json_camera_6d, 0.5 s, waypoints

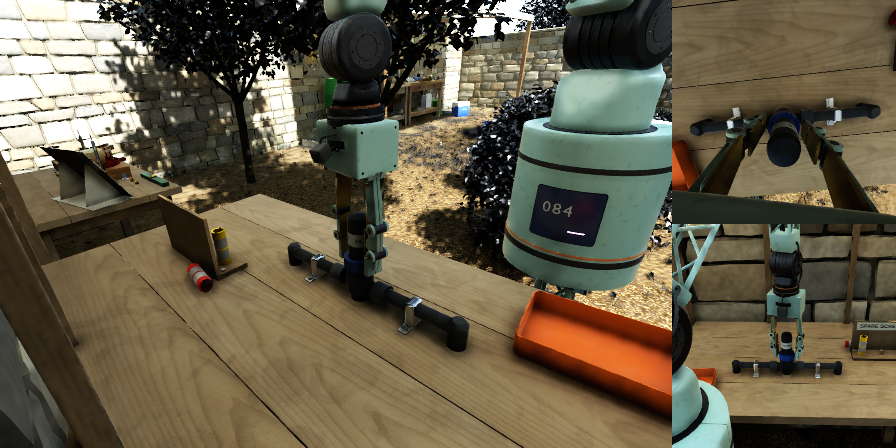R 44 54 629, 5 91 42, -53 -33 78, 71. Camera 411, -5 -91 -42
{"arm": {"position": [0.044, 0.054, 0.629], "rotation": [-0.845, 0.264, -0.465, -0.532, -0.329, 0.781], "gripper": 0.071}}

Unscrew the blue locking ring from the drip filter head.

{"arm": {"position": [0.044, 0.054, 0.629], "rotation": [-0.846, 0.264, -0.464, -0.531, -0.329, 0.781], "gripper": 0.049}}
